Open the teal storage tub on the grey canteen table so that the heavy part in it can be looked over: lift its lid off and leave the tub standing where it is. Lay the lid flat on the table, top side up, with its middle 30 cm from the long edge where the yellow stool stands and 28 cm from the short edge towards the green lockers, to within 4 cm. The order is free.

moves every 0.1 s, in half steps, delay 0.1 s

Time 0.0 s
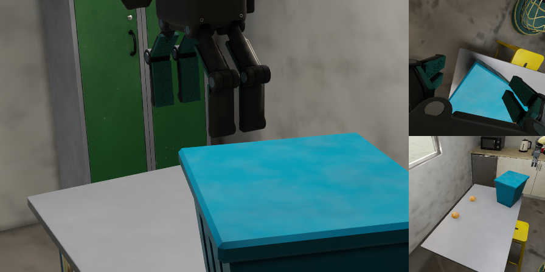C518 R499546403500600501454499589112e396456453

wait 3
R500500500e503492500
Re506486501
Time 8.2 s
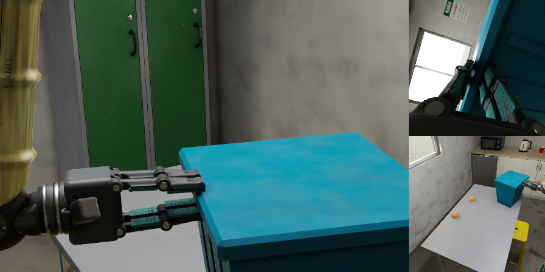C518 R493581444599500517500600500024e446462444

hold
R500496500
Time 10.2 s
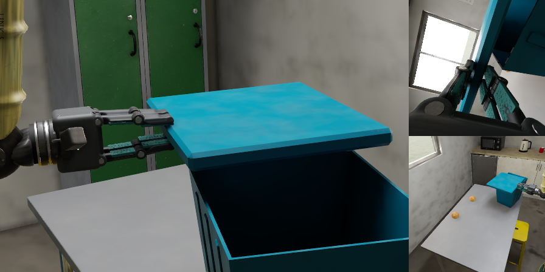C518 R482571484597500525500600500023e435452465

R470498608502486499500e480500555
R471496609500484497500e478498555
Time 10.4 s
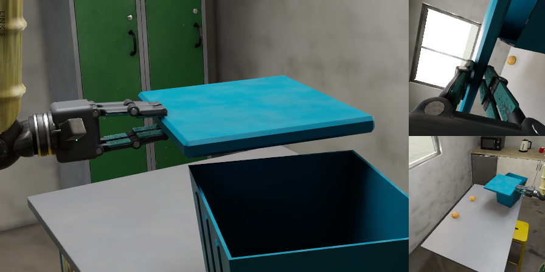C518 R479571495596500529500600500023e433452471

R471496609500484497500e475500554
R471500609502484499500e475502554
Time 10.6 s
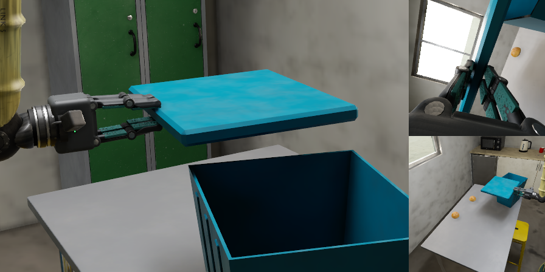C518 R475571510594500535500600500023e431452477

R472502608500482500500e477506550
R472508608500482500500e478508549
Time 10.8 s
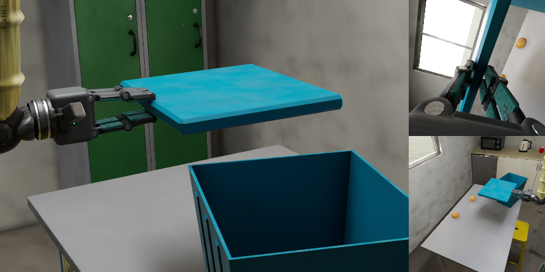C518 R472571519592500539500600500023e428453483

R474518607498480501500e481516549
R475530606498480504500e485522548
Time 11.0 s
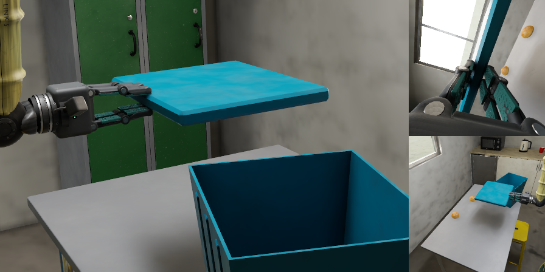C518 R469571533589501546499600499023e425453488

R482542601497478505500e491532546
R484556594497478505500e498546545
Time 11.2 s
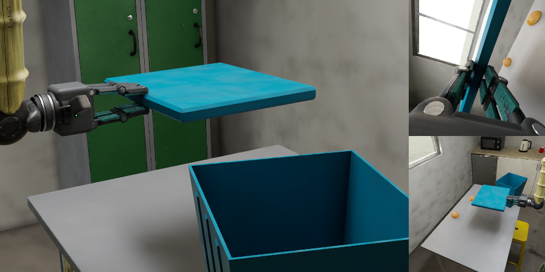C518 R466575545585503553497600498023e423456493

R486568584495476504500e504556543
R490578576495476504500
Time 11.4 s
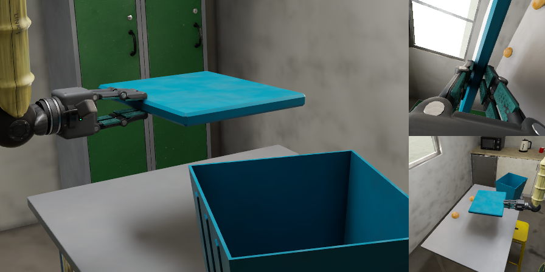C518 R464580555580506559495600496023e423460498

R497588565495476504500
R500596557495476504500e518580532
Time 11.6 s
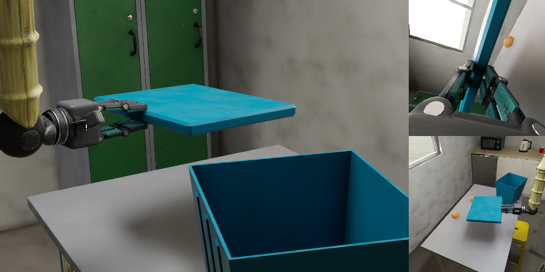C518 R463589564574509566494600494023e424467503

R504600549495476504500e541590503
R506602542495476504500e554592481
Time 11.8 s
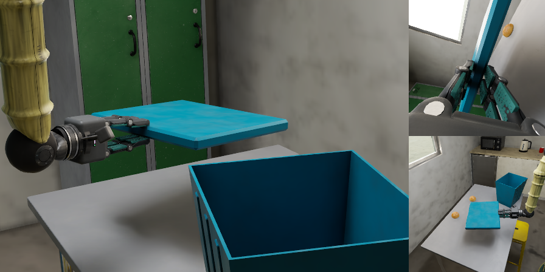C518 R463596569569511571493599492023e425475506

R509602539495474504500e541592493
R510600541495474504500e522588508
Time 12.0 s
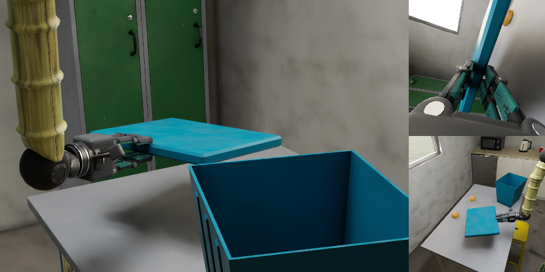C518 R463607575562513577492599489023e431485505

R505598540495480504500
R501592536496488501500
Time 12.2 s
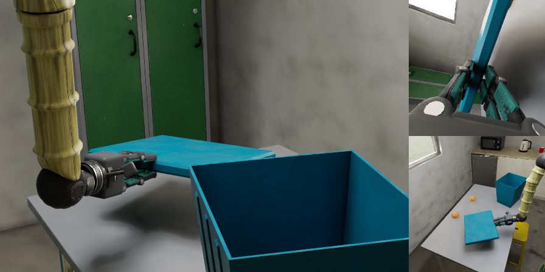C518 R465620581552516584492599486023e433495506

R498580523497494500500
R497568513
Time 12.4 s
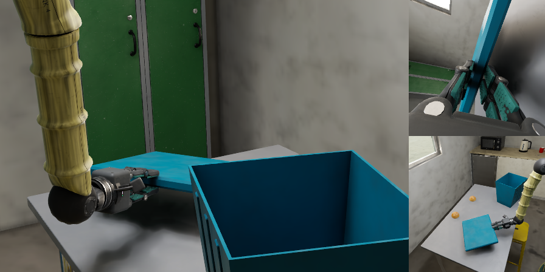C518 R465631585547518586492598484023e433504509

R498552504
R498538501501502502522e504542499
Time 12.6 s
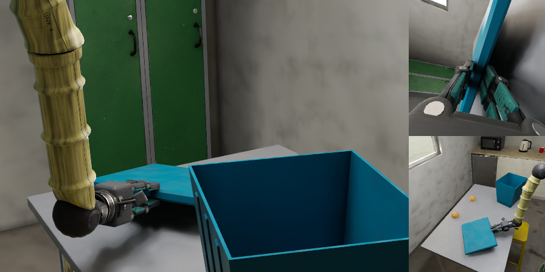C518 R465638587546519586492598483023e433511510

R500520497e506524495
Re503512497
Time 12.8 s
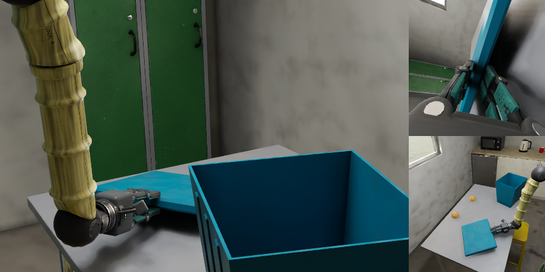C518 R465642587547519586492598483023e433515510

hold
R498502501497500500500
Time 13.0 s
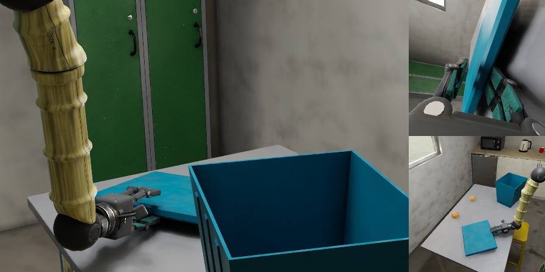C518 R465643587547519586491598483046e433516510

R501506502488500505500
R501518502479500512500
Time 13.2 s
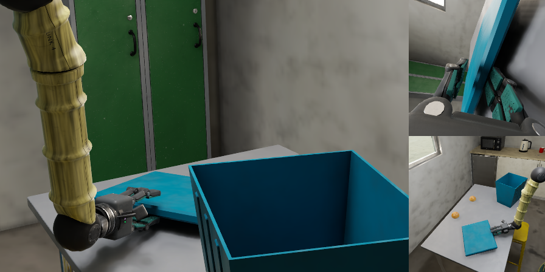C518 R465644587547520586491598483046e433516510

R501522502473500514500e505472491
R501524502473500514500e517476476
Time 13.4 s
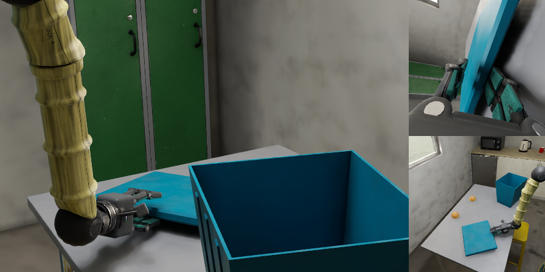C518 R465646587546528584487596476046e432514511

R503518500479500512500e512482483
R501510502486500509500
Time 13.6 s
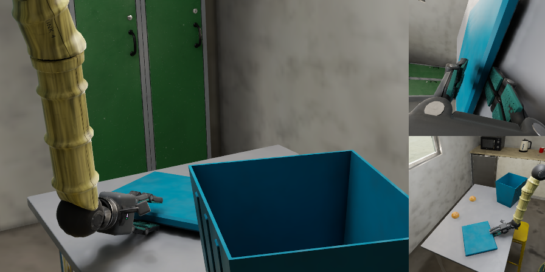C518 R465648587544538581482592466046e434512509

R498506501491500505500
R498504501
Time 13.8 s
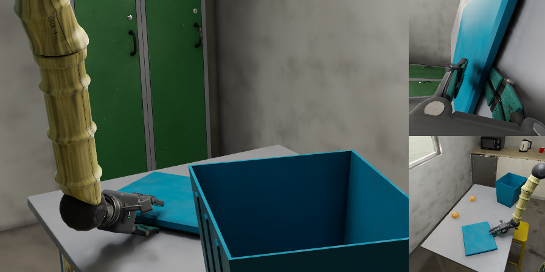C518 R465649587543544579479590462045e434510508

hold
hold
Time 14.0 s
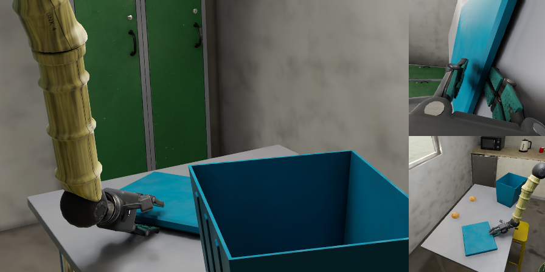C518 R465650588543546578478589460045e434509509

R500502500489500506500
R500502500477500513500
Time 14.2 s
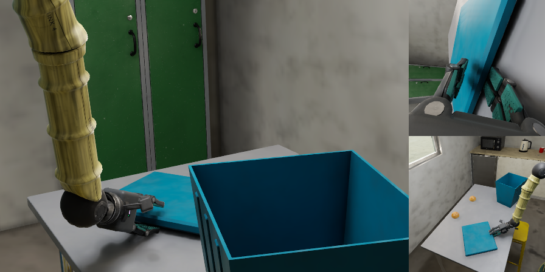C518 R465650587543546578478589460045e434509509

R497502497471500516500
R495502491473500514500
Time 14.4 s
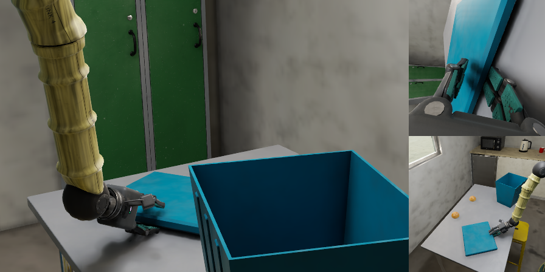C518 R465650588540553574474585453045e432506510

R492498484480500511500
R489492478488500505500
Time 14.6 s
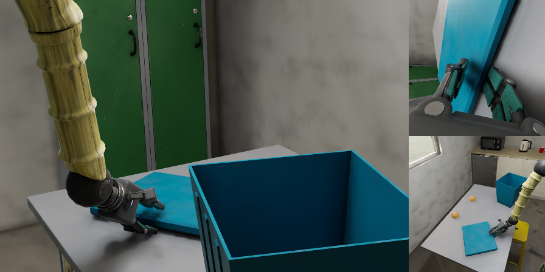C518 R465650587537563569470578445044e430501511

R486476473
R483458470e500452484
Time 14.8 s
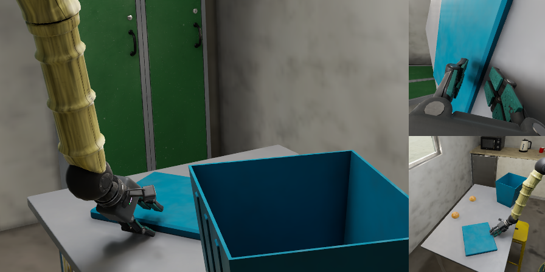C518 R464650584536567566468575442046e429498512

R482434466
R478416461501500502540
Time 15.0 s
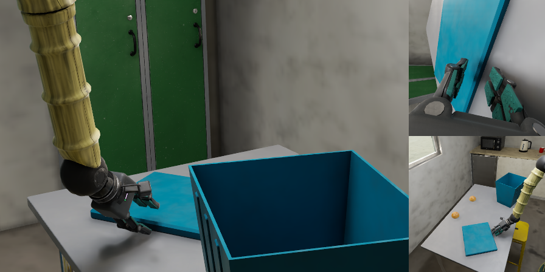C518 R462647582536567565469574441046e429493511

R478402461500500500540
R480400462498500501540e482398463
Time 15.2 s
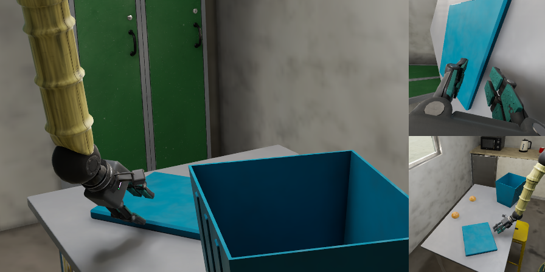C518 R460637577536567565468575441046e428484508

R482412468498500501540
R487432475501500502526
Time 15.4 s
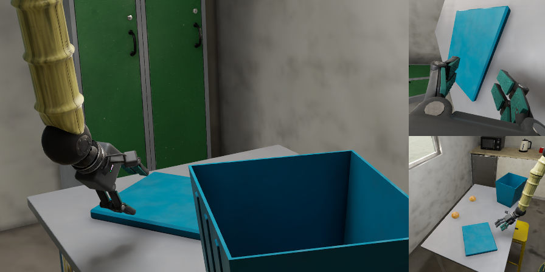C518 R458628574536567565469574441074e426473505

R494462487
R499486498500500500500
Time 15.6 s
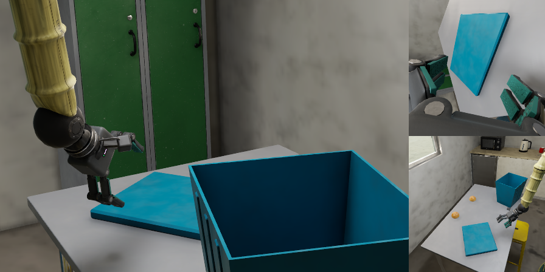C518 R455618570536567565468574441112e424465501

hold
hold
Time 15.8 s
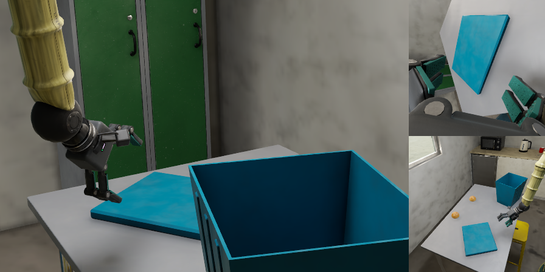C518 R455616569536567565468574441112e423463501

hold
hold
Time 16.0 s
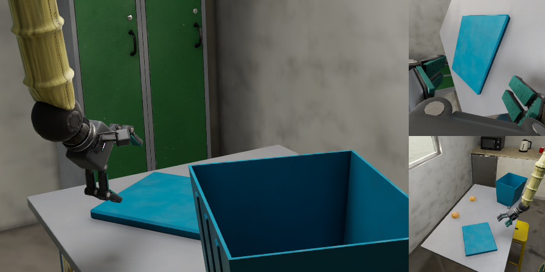C518 R455617569536567565468574441112e423463501

R500500500
hold
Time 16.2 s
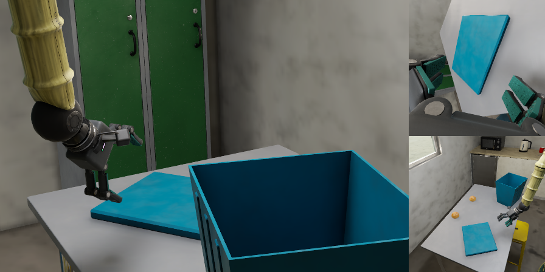C518 R455616569536567565468574441112e423463501

hold
hold
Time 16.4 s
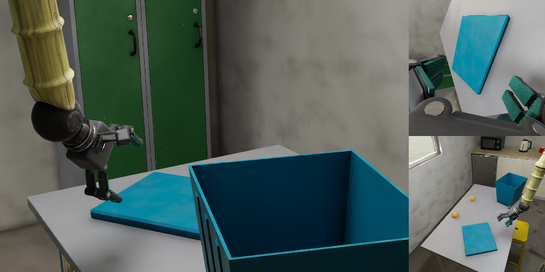C518 R455617569536567565468574441112e423463501

hold
hold
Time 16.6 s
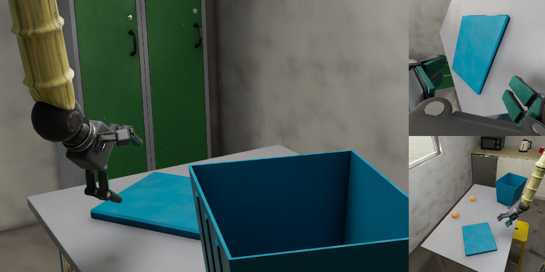C518 R455617569536567565468574441112e423463501

hold
hold
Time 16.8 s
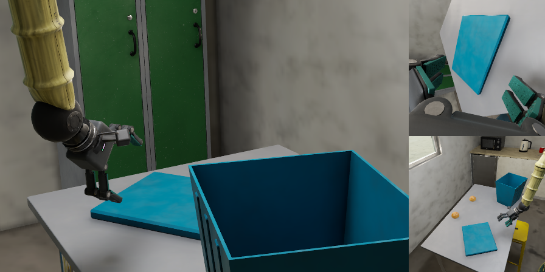C518 R455617569536567565468574441112e423463501

done
